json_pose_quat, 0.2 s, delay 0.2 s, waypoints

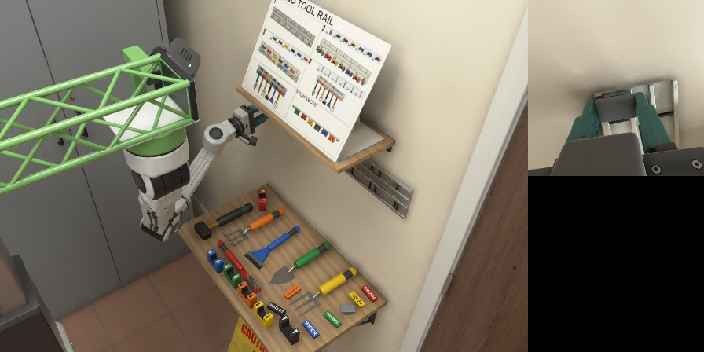R 850 326 399, 99 11 8, -9 0 100, 45. Base. Camera 54 -841 1375, 41 61 -68, 83 -56 0
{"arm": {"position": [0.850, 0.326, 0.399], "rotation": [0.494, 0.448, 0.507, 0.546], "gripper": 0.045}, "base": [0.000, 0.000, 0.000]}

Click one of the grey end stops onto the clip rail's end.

{"arm": {"position": [0.853, 0.324, 0.399], "rotation": [0.492, 0.491, 0.509, 0.508], "gripper": 0.035}, "base": [0.001, 0.000, -0.001]}
